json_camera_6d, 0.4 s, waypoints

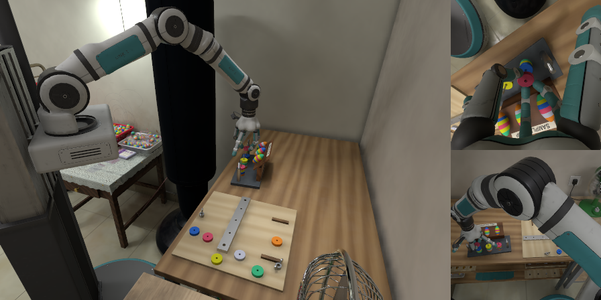R 98 -17 1154, -1 89 46, 97 12 -22, 27, tips 0 -21 147, 110 -36 132, 12 18 147, -13 17 147, -109 -36 133. Camera 612, 1 -89 -46
{"arm": {"position": [0.098, -0.017, 1.154], "rotation": [0.250, -0.444, 0.861, 0.968, 0.121, -0.218], "gripper": 0.027, "thumb": [0.000, -0.021, 0.147], "index": [0.110, -0.036, 0.132], "middle": [0.012, 0.018, 0.147], "ring": [-0.013, 0.017, 0.147], "little": [-0.109, -0.036, 0.133]}}

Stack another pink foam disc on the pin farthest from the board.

{"arm": {"position": [0.098, 0.011, 1.168], "rotation": [0.248, -0.444, 0.861, 0.969, 0.119, -0.218], "gripper": 0.027, "thumb": [0.000, -0.022, 0.146], "index": [0.109, -0.036, 0.132], "middle": [0.013, 0.018, 0.146], "ring": [-0.012, 0.017, 0.147], "little": [-0.109, -0.035, 0.132]}}
